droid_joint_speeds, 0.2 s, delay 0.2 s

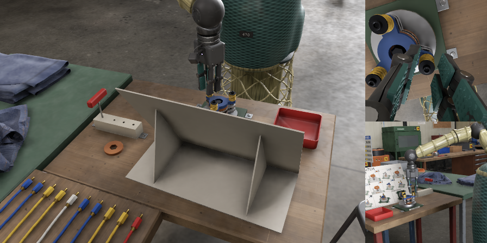R joints 132 19 53 98 129 70 92, 722 8 116, 0 0 -100, -55 -83 0, 26. Torso joints 427. Camera 1534 289 658, -71 -34 -62, -38 92 -7

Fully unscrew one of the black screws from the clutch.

[0.28, -0.26, -0.41, 0.02, 0.39, -0.27, 1.83, 0.76, 0.000]
